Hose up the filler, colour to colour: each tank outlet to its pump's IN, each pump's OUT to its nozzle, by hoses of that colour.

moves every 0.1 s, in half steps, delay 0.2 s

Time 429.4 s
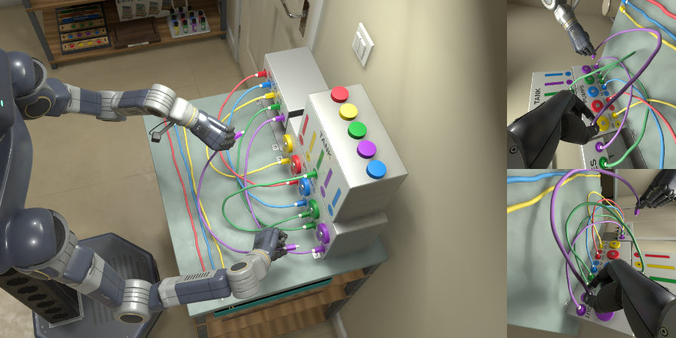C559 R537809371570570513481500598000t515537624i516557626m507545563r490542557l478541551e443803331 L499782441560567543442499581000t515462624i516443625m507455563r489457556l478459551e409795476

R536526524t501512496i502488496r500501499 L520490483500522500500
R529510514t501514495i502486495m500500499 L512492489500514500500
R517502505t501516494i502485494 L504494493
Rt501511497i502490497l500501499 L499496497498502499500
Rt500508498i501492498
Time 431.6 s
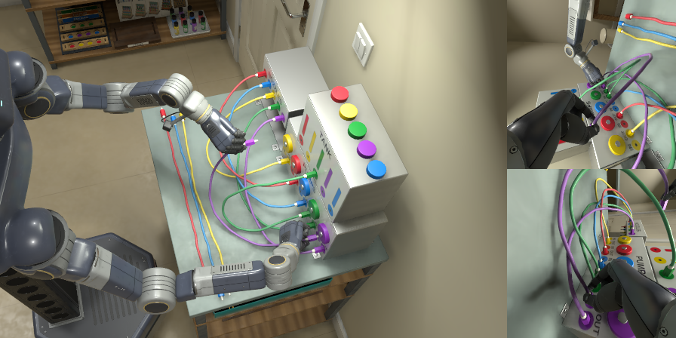C559 R555820382568571521471500596000t516537625i516557626m507545564r490542557l478542552e456793335 L507778435570567525466500594000t515462624i516443625m507455563r489457556l478459551e414789479

Rt501519493i503481493
R508494501t502529487i505472486l501500500
R514494502t503532485i505469484
R518492504t503533484i505469483
R522492503
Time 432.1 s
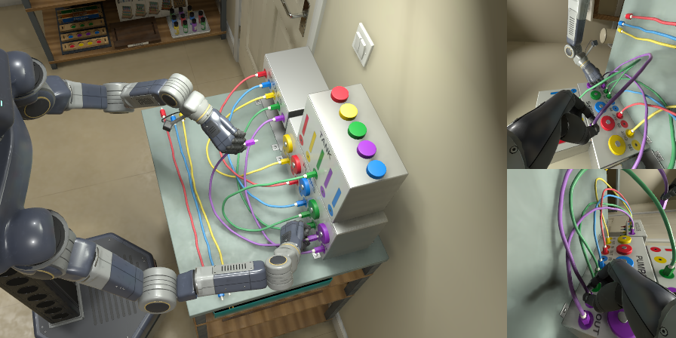C559 R556820382568571521471500596000t517538625i517556626m507545563r490543556l478542551e457793336 L507778435570567525466500594000t515462624i516443625m507455563r489457556l478459551e414789479

R527492502
R526494504
L502502501
Le500496506
hold
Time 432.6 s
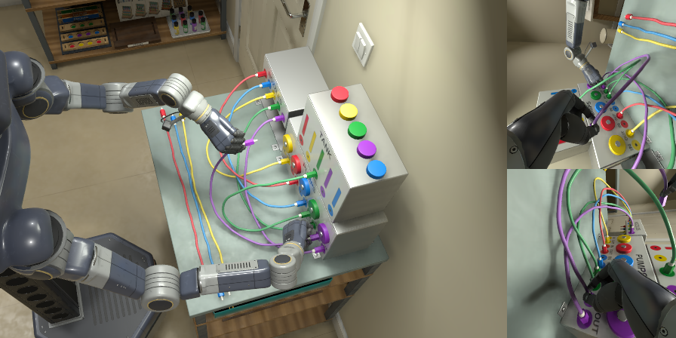C559 R557819382566572521470500595000t517538625i517555626m507545563r490543556l478542551e460790336 L506778434570567525466500594000t515462624i516443625m507455563r489457556l478459551e414789479

hold
R515494500
R506496500t502532485i505470484
R500498500t501523490i503478489m500500502r500499502l500499501
R492498499t499506497i500495497m500500504r500496504l500499503
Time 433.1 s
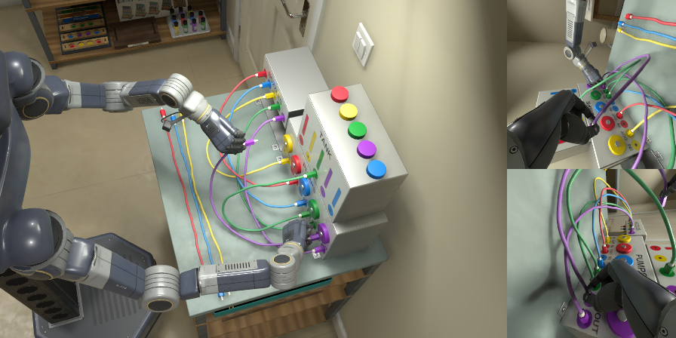C559 R557819382567571521470500595000t517538625i517555626m507545563r490543556l478542551e460790336 L507778435570567525466500594000t515462624i516443625m507455563r489457556l478459551e414789480

Rt498494499i498507499m499500508r500498508l501498507
Rt498492500i498508500r500499507
Rt499492500i498508500m500501504l500499504
R492494498i499504500m500500502r500500502l500500502
R489484496t500499500i499501500m500500502
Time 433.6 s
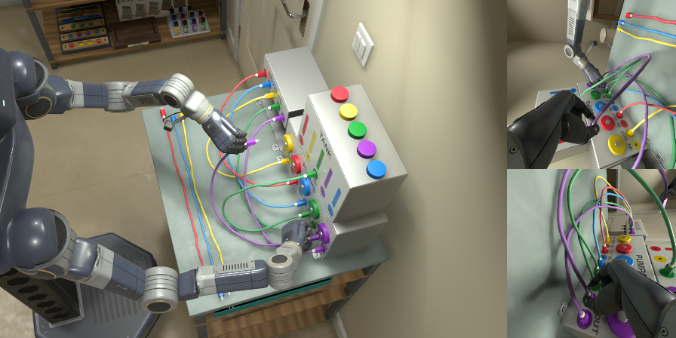C559 R556820382568570521471500596006t515532624i516562625m506545571r490540564l479539558e457793336 L508778435570567525466500594000t515462624i516443625m507455563r489457556l478459551e414789480

R482472492i500499500 L499498497
R466462481m500499501 L504490487
R452456466501502498500m500499501 L513480473502502501500
R440454451501504496500e459530472 L521468454
R435456440502506494500 L528460438501502498500
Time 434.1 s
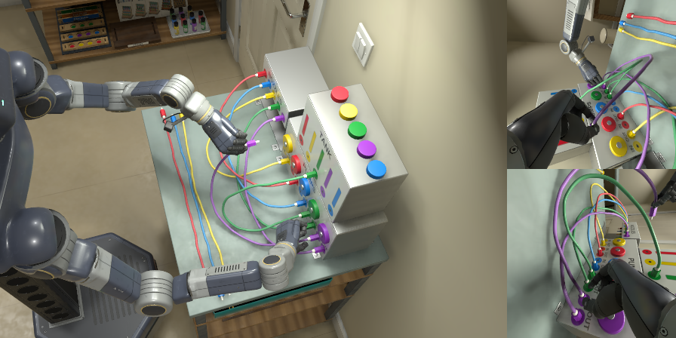C559 R551813379569570520471500596009t515530624i515564625m506544573r490540566l479539559e455795334 L508777433570567525466500594000t515462624i516443625m507455563r489457556l478459551e415788479

R440450437501506496500m500500501 L536454426
R448442439501506498500 L543454419498502499500
R463430444 L544466415497500501500
R475420448500502500500 L545480411499498504500
R483412448500502500500 L548492410498498506500
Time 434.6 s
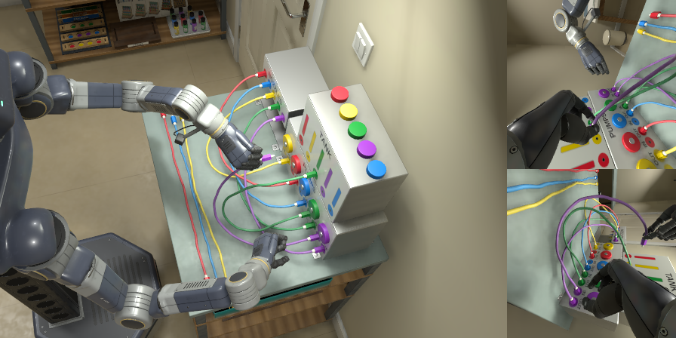C559 R535799363572567517477500597009t515530624i515564625m506544574r490540566l479539559e444802328 L519766414570567524467500595000t515462624i516443625m507455563r489457556l478459551e431776472

R490414446501502498500 L549504413496498505500
R504418447501502496500 L555520433497500503500
R521424446502500494500 L559534460499504502500
R536438453503498490500 L557540491500508500500
R545454458502496488500 L553538513498508499500
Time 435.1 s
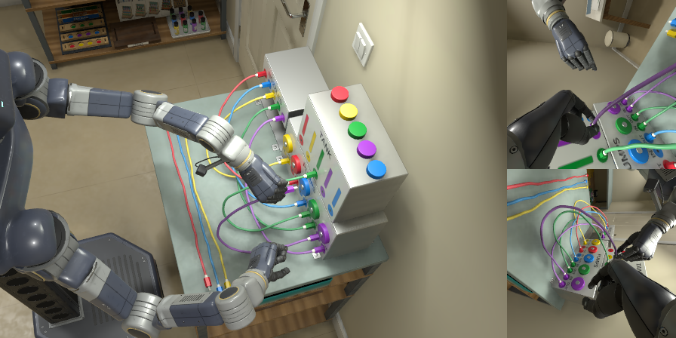C559 R534776348574565517478500598009t515530624i515564625m506544574r490540566l479539559e451795321 L533768392566571524466499594000t515462624i516443625m507455563r489457556l478459551e442765453

R538468468501498490500 L544526520498506499500
R526476479501498492500 L532512517
R512486489 L516502509
hold
hold
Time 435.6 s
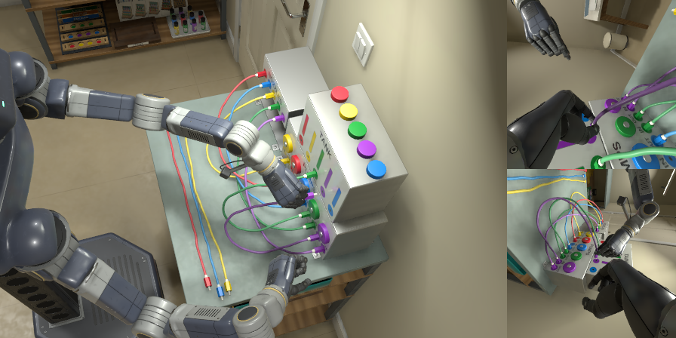C559 R544766339578559520475500597009t515530624i515564625m506544574r490540566l479539559e459785315 L546775394567572520471500596000t515462624i516443625m507455563r489457556l478459551e444762447

hold
hold
hold
hold
hold
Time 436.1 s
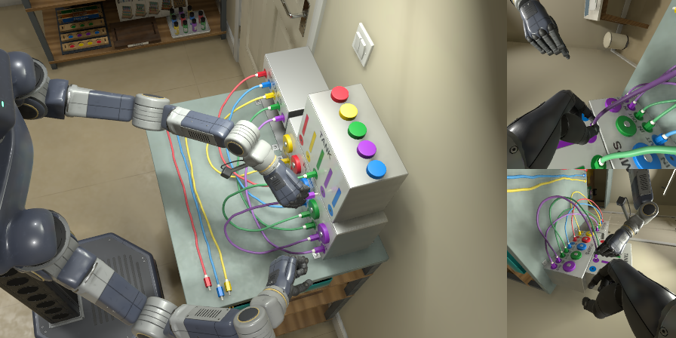C559 R545766338578559520476500597009t515530624i515564625m506544574r490540566l479539559e459784315 L546775394567572520471500596000t515462624i516443625m507455563r489457556l478459551e444761447

hold
R495498503 L495498503
hold
hold
hold
L502494507
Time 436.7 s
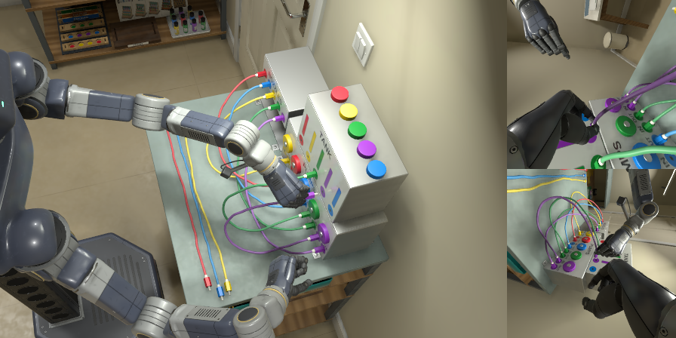C559 R544766339578559520476500597009t515530624i515564625m506544574r490540566l479539559e459784315 L546775394567572520471500596000t515462624i516443625m507455563r489457556l478459551e444762447

L510494509
L512494508
L511498506
L513496506
L515498507
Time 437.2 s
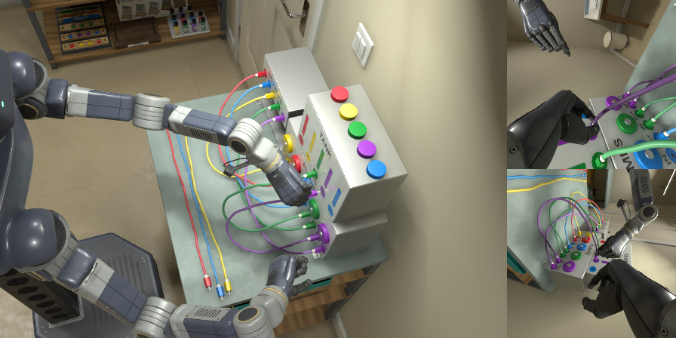C559 R544766339578559520476500597009t515530624i515564625m506544574r490540566l479539559e459784315 L548775395567572520471500596000t515462624i516443625m507455563r489457556l478459551e445760446

L508498507
hold
hold
hold
R499498504
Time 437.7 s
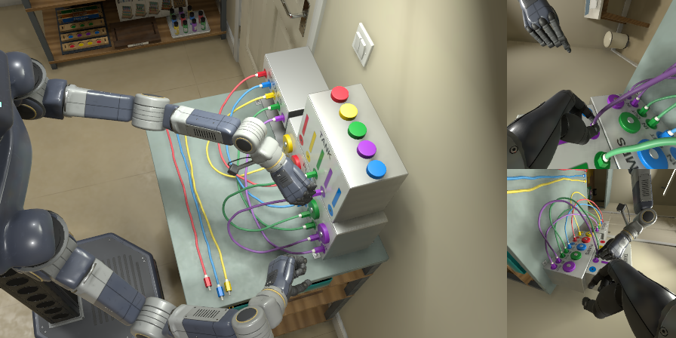C559 R544766338579559520476500597009t515530624i515564625m506544574r490540566l479539559e459784315 L550774395567572520471500596000t515462624i516443625m507455563r489457556l478459551e446758444

hold
hold
L510504514t501481493i503518493
L517506520t503472487i505526487
L521506521t504470486i506528486
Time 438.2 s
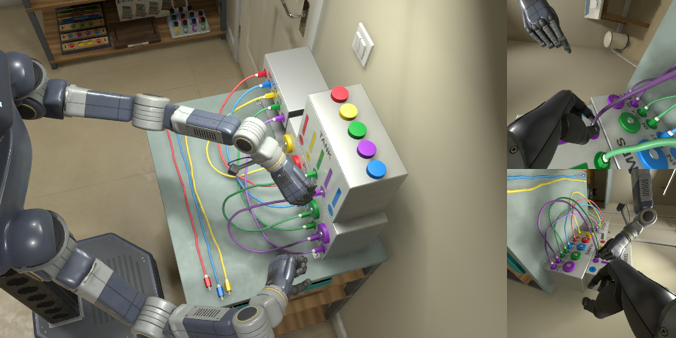C559 R544766339579559520476500597009t515530624i515564625m506544574r490540566l479539559e459784315 L550774395567572520471500596000t516462624i516443625m507455563r489457556l478459551e446758444

L526504525t503470486
L529506526
L533508529
hold
hold
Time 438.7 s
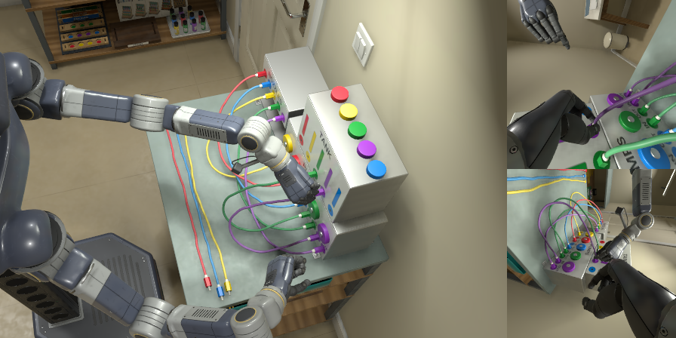C559 R543765338579559520476500597009t515530624i515564625m506544574r490540566l479539559e459784315 L553775396566573519472500596000t517462624i517445625m507455563r489457556l478459551e446755442

hold
hold
hold
hold
hold
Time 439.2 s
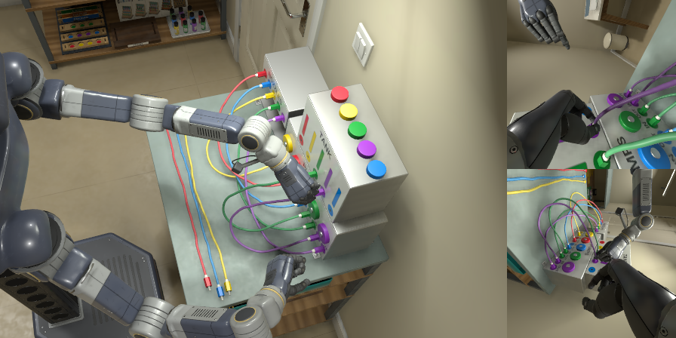C559 R543765338579558520476500597009t515530624i515564625m506544574r490540566l479539559e459784315 L553775396566573519473500596000t517462624i517445625m507455563r489457556l478459551e446754442

R501506504499504502500 L517504520
R496510507501508503500 L508502513i505527486
R491512510500510500500 L498500506t501479491i503520491m500500502r500500502l500501501
R484512510500512500500 L491498501t499495497i500504497m500501505r500502506l501501503e498506514
R476512509500516500500 L490498499t498507500i498494500m500503509r500502505l501502507
R468512509500518500500 L488498498t497508500i497492500m500502508r500502507l501501504
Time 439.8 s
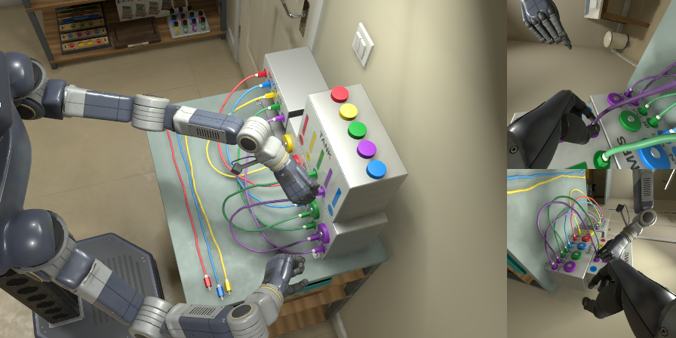C559 R542767339579559516480500598009t515530624i515564625m506544574r490540566l479539559e457787316 L553775396567572520472500596000t517462624i518444625m507455563r490457557l478459551e446756443

R465514510500520500500 Lt498509501i498493501m500500506
R467516511502522501500i500501500 L492494499t499504501i499496501m500500502l500500502
R467520512501522503500t501507498i501493498m500500499 L490484499t500501500i499500500m499499502r500500502
R469520513499522502500t500501500i500499500m500499500 L480472498i500501500
R469520513500522500500t501510498i501491498m500500499r500500499l500500499 L456464499497496497500l500500502
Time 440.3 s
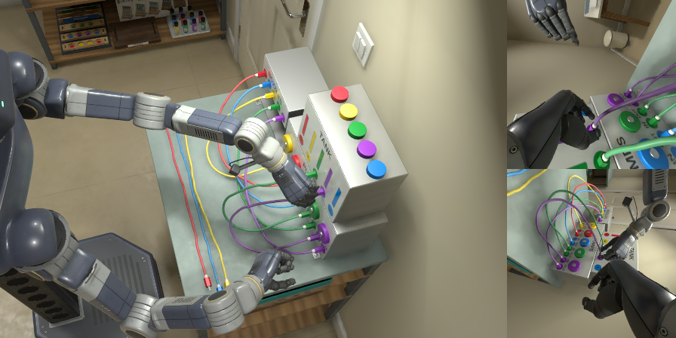C559 R536772341580559502498499600009t515530624i515564625m506544574r490540566l479539559e449796320 L551775395567572520471500596010t515471625i515435625m507457573r490460565l479461557e446757445

R467518512500522500500t502519493i503483493m500500497r500500497l500500497 L430464501495494494500
R467518512499522502500t500497501i500503501m500500501r500500501l500500501 L412468506494492492500
R467518512499524502500m500500501 L401474508491488489500l501500500
R467520512502524501500t499490503i498509503m500500502l500500502 L398480511487486488500
R469520513502522501500 L400486518485486487500
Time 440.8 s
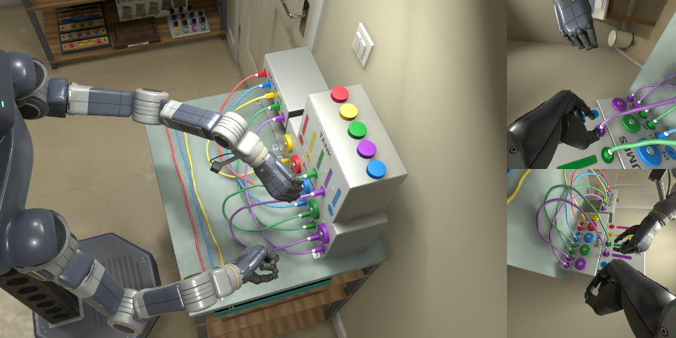C559 R527778343578560485520499598000t516541621i517553622m506544573r490540564l479539558e439804326 L538766395569569521467504594009t515470624i515436625m506456574r490460566l478461560e443764454

R469520513499522502500 L407502535485482487500t501494498i501507498m500500499r500500499l500500499
R469518513499522502500 L415516550483478488500t500499500i500501500m501500500l500501500
R469518511500522500500 L425526564482476490500t501492498i501508498m500500499r500500499l500500499
R469520511500522500500 L433534571484474491500t501484495i502515494m500500497r500500497l500500498
R469520511499524502500 L439540573485472493500t500503501i500498501m500500501r500500501l500500501e409574509
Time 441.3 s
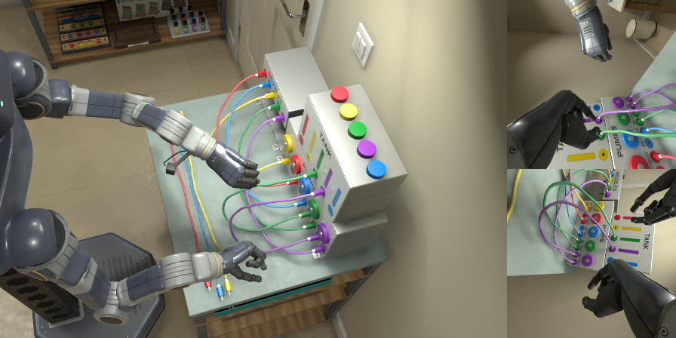C559 R519784346572562469541499591007t515531624i515562625m506544575r490540566l478539560e428810332 L512765403574563523455522587004t515467623i516440625m506456574r490460566l479461559e429784464

R469520511500524500500 L441540574487470494500t499508503i498491503m500500501r500500501e406566497
R469520511500522500500 L441540574490468497500t499509503m500500502
R469520511501522503500 L441540574492468499500
R470520509501522503500 L441540572495468503500i500499500
R470520509500522500500 L444540570498466506500
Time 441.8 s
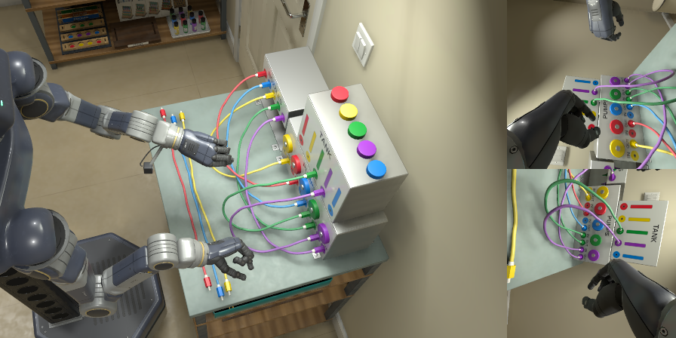C559 R510789348564562454559499580007t515531624i515562625m506544575r490540566l478539560e416813337 L495775423571562533436537568006t515468624i515439625m506456574r490460566l478461560e404803465

R470520509500524500500 L447540569501466509500
R470520509499524502500 L447538567505466512500
R470520509499522502500 L450536564506466514500
R472520510500522500500 L454534559506466514500
R472520510500524500500 L456532558506468514500
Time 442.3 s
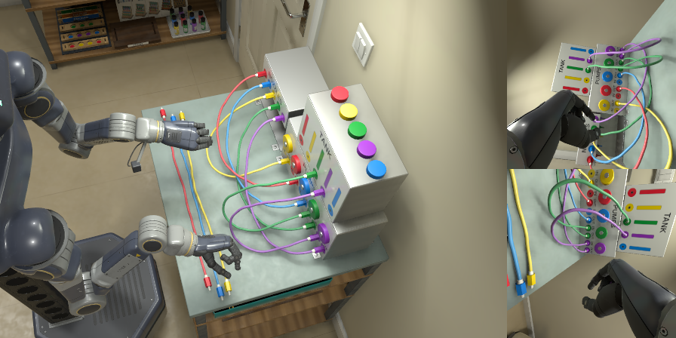C559 R502795351551563442576499566007t515531624i515562625m506544575r490540566l478539560e408814339 L480785443554566552417534544007t515469625i515438625m506456575r490460566l478461560e381813453

R470520509501524503500 L457530556505468516500
R470520509501522503500 L457530556505468516500
R472520508500522500500 L458530554507468517500
R475524507500522500500 L458530554508468515500
R479530506499522502500 L460530554506470514500
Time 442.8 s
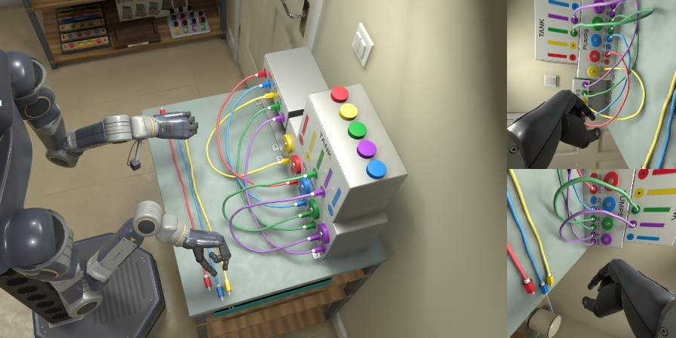C559 R494801353537564433588500548007t515531624i515562625m506544575r490540566l478539560e404814338 L467794459526569567403519518007t515469625i515438625m506456575r490460566l478461560e374814447

R489538503499520502500 L459532556504468514500
R497544501500518500500 L461536557505468512500
R503548499500516500500 L471546552505470510500
R507546498502512501500 L480558542503472509500
R509542497502510501500 L495564530502476507500
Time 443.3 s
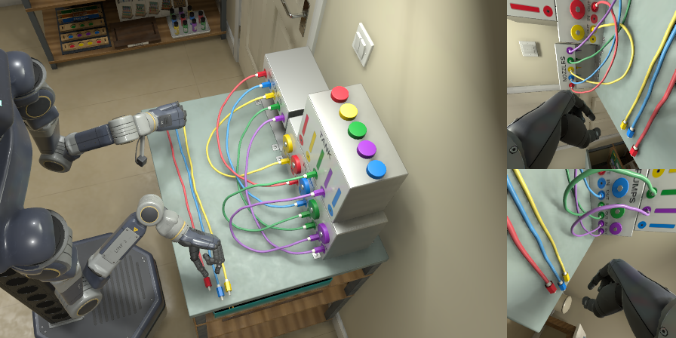C559 R489810354523564427596500530007t515531624i515562625m506544575r490540566l478539560e404814338 L455803475495567574401506489007t515469625i515438625m506456575r490460566l478461560e370814443

R509538497500508500500 L507566519503480505500
R507528498500506500500 L509556511501484503500
R503518497500504500500 L506540508500490500500
R501508498 L503520505500496500500
R498502499
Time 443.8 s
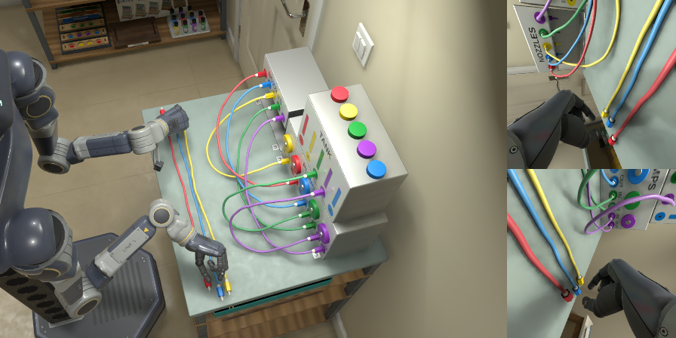C559 R491821353515564425598500520007t515531624i515562625m506544575r490540566l478539560e404814338 L453820483475564573405500467007t515469625i515438625m506456575r490460566l478461560e369814442

hold
hold
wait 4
R498498499500502500500
R501500498 L499500497
R501500498
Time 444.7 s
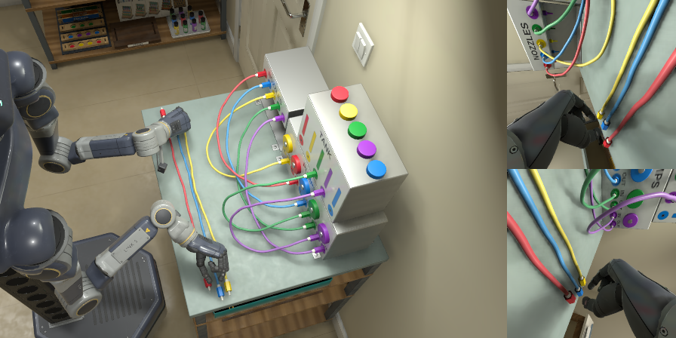C559 R492823353515564425598500520007t515531624i515562625m506544575r490540566l478539560e404814338 L454823484474564572406500466007t515469625i515438625m506456575r490460566l478461560e369814443

hold
hold
R501506498500502500500 L498506499
R503512497500506500500 L497516501
R506518494501508498500 L496522505
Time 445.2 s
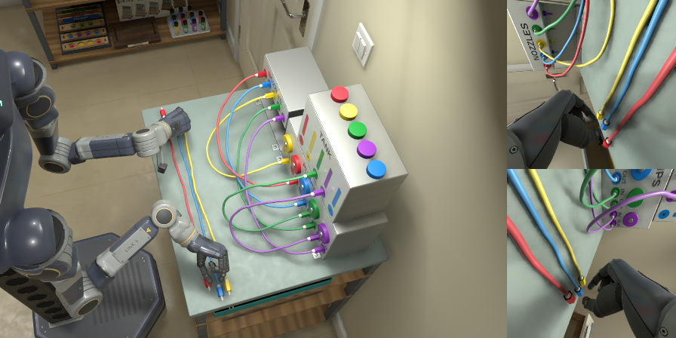C559 R492823353514564425598500519007t515531624i515562625m506544575r490540566l478539560e404814338 L454823483474564572406500466007t515469625i515438625m506456575r490460566l478461560e369814443

R505522491501508498500 L496526507
R502520492 L494524505
R501516496 L495518503
R504512501 L497510501
R511508504 L500504500t500495500i500504500
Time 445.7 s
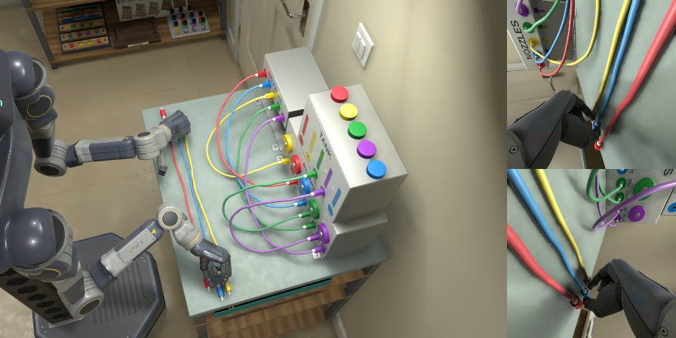C559 R493828352510564424599500513006t514532624i515562625m506544575r490540566l478539560e405814338 L453829485474564572406500466007t515469625i515438625m506456575r490460566l478461560e367814440

R515506505i500501500 L500504500t500494500i500505500
R513504504t500504500i500497500 L498504499t500494500i500505500
R508504502t500505500i500496500 Lt500494500i501506500
R502504501t500505500i500496500 L496504499t500494500i501506500
R498504499t500501500i500499500 Lt501496499i501505499
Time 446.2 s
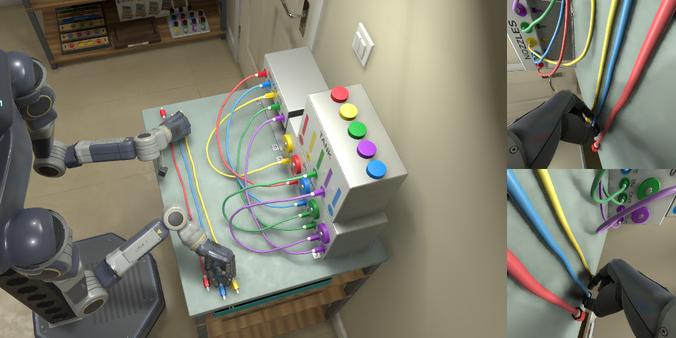C559 R497830353510564424599500513004t515533625i516560625m506544575r490540566l478539560e408814339 L453830485474564572406500466000t515464625i516441626m506456575r490460566l478461560e366814439

Rt501508498i501494498m500500499r500500499l500500499 Lt501488496i502513496m500500498r500499498l501499498
Rt502514496i502488496m500500497r500500497l501500497 L497504501t502482494i504520493m500500497r500500497
Rt502517494i503483494 Lt502480493i504522492m500500497r500500497l501500497
Rm500500497r500500497l501501497 Lm500500497r500500497l501500497
Rm500500497r500500497l501500498 Lm500500497r500500497
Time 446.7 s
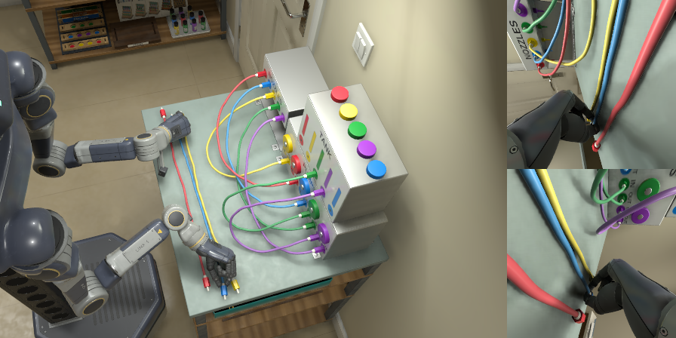C559 R497830353511564424599499513000t515537624i516557625m506544573r490540564l479539558e408814339 L453830485474564573406501466000t516462625i517443627m506456572r490460564l479460558e366814439

Rm500500497l500500498 Lm500500497r500500497l500500498
Rm500500497r500500497l500500498 Lm500500497r500500497l500500498
Rm500500497l500500498
Rm500500497r500500497l500501498 Lm500500497r500499497l500499498
hold
Rt502515495m500500497r499501498l500501498 Lm500500497l500499498
hold
L497508497m500499498r500499499l500499499
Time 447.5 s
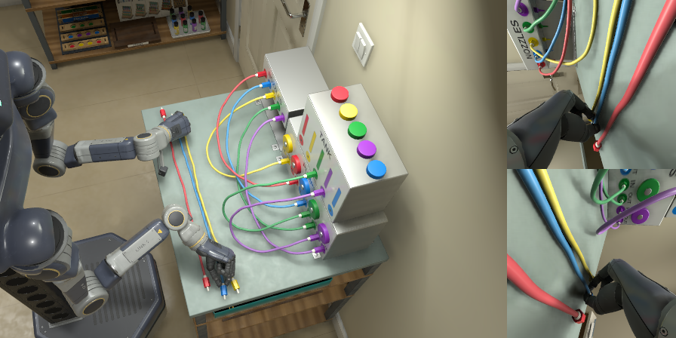C559 R497830353511564424599499514000t515537624i516556625m507544566r491540558l479541553e408814339 L453830485474564573406501466000t517462625i519444627m506456565r490459557l478460553e366814439

R494492498m500501498r500501499l500501499 L493494496
R492476498 L492478493
R491452495t501513496i502488496r500501499 L493452489500504500500t500482494i500518493r500499499
R491436495500496500500t501508498i501493498r500502499 L498434480500508500500t499487496i499513495l500500499
R500432494500486500500t501506498i501494498 L515436461497518501500t499489496i499511496
R511434493502474501500t501507498i501493498m500500501r500501500l500500501 L537448443497528501500m500500501r499499501l501500500
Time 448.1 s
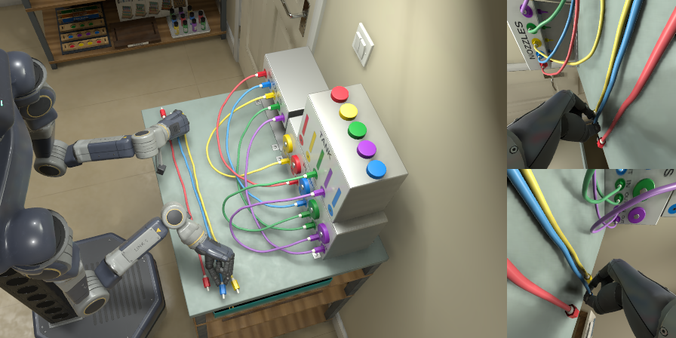C559 R496825352511564424599500513000t515537624i516556625m507545563r490542556l478542551e409814339 L452825484475564573406500467000t517462625i519444627m506455563r490458556l478458551e367814440

R519440492501468503500r500500501 L549458432500534500500l501500501e542498545
R524446491502468501500t501508498i501492498 L552462428500534500500r500500501e550494547
R524448491502468501500t501510497i501491497 L552464430498534499500e556492543
R522450490502466501500t501512496i502489496 L553466427498536499500
R524450491500466500500t501514495i502487495r500500499l501500499 L552466428497536501500
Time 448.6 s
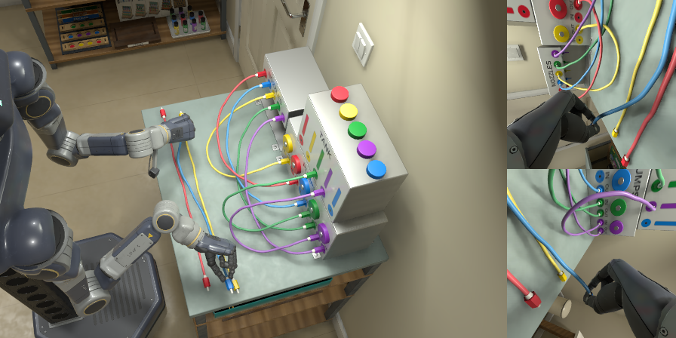C559 R500808351527566429593500536000t515537625i516557625m507545563r490543557l478542552e410814339 L463811469493564576400500492000t515463625i516443627m506455564r490457557l478458552e377814450

R524450491500468500500t501516495i502486495m500500499 L552464430497536501500
R523456493502468501500t501517494i502485494 L553464431498536499500t501487496i502513496
R523460493502466501500e536492484 L553464431496536499500t501485496i502515495
R523466493502466501500i503484494 L553466433496536499500t501483495i502517494m500500499r500499499
R521472492502466501500 L552472437498536499500t501482494i503518493l500500499
